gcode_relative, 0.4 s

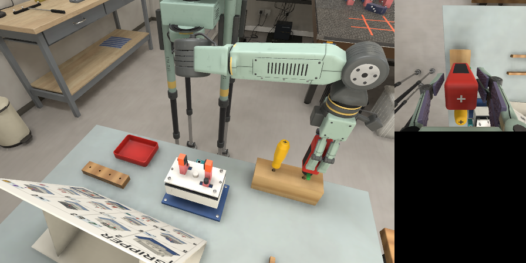R 612 470 177, 0 0 -100, 100 -4 0, 69. Base. Camera 1063 290 631, -69 -21 -70, -28 96 -2

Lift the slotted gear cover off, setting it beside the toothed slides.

G91 G1 X7.2 Y-19.1 Z69.8 A0.0 B0.0 C0.0 S105.5
